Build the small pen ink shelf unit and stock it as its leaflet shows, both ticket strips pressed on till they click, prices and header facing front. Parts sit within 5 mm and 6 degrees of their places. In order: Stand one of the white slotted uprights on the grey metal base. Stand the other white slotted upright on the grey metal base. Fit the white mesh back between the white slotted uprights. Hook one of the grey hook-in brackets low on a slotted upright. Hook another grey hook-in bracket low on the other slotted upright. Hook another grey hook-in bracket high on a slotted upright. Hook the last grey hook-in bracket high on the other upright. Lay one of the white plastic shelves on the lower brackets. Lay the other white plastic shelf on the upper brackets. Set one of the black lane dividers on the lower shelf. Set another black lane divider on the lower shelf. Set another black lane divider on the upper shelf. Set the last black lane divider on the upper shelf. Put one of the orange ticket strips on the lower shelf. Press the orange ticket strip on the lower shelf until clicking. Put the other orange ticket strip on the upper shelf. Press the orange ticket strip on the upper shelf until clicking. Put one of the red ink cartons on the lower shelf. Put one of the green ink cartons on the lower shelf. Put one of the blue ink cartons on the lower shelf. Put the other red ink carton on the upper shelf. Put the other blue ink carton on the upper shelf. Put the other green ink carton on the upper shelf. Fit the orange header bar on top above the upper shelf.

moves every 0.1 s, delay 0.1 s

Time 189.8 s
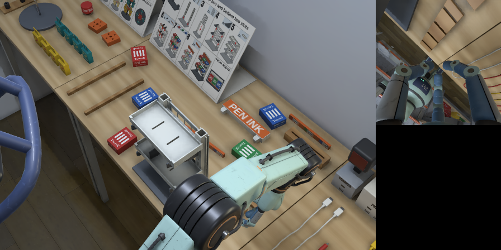C552 R537771384456590496567530432021t500482646i516509647m484509647e505675334

R540514527513530509500
R542514527513530509500
R539515524512526508500
R533515522511523508500
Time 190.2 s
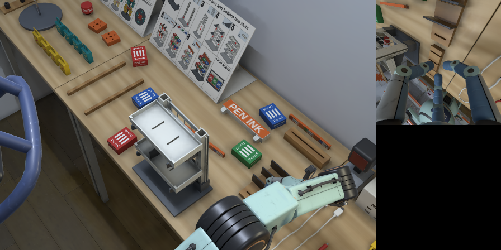C552 R554777397451581533527550418021t500482646i516509647m484509647e518690331

R525516520510519506500
R517516517508514504500
R507514514505508502500
R499512511502504501500
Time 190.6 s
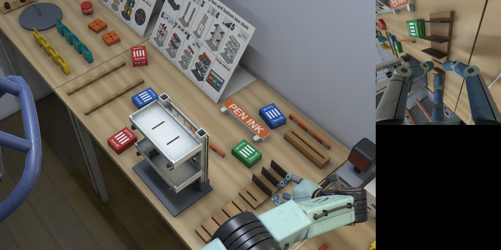C552 R564782405454571553503561421021t500482646i516509647m484509647e525702330

hold
R499502502
hold
hold
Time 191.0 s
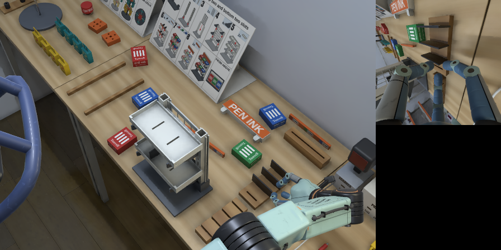C552 R564785408455570556499562422021t500482646i516509647m484509647e526704331

R496504503
R493509507500499499500
R491512510
R491514511499500499500
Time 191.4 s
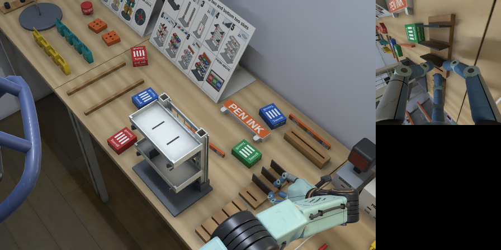C552 R562788410455570556500562422021t500482646i516509647m484509647e525705332

R492512509
R494508507
R497504504
hold
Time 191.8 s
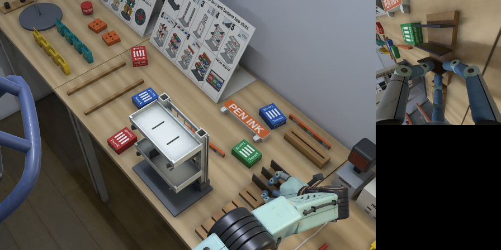C552 R559792414456571555501562421021t500482646i516509647m484509647e524707335

hold
Rt500505500i495497500m505498500
hold
Rt500505500i495497500m505498500
Rt500505500i495497500m505497500
